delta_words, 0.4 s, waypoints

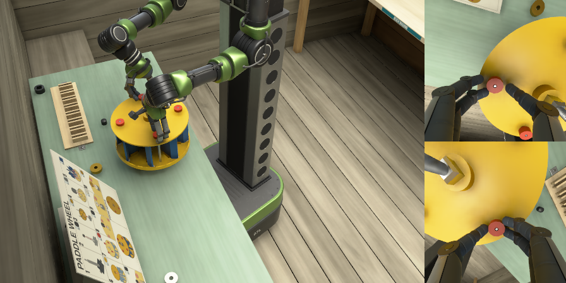R -248 1041 1252, 0 100 0, -99 0 16, 23, tips 0 -20 146, 12 20 147, -12 20 147. L -181 1041 1066, 0 100 1, -50 -1 86, 31, tips 0 26 145, 12 -28 147, -12 -17 144. Base. Camera 1230, 0 71 70, 100 1 0

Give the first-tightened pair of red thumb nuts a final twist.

R left 1 down 1 cw 1 close 19t500521490i500484494m500483493 L left 2 near 2 tipaway 0 open 13t500505500i500498500m500487502 B500500500
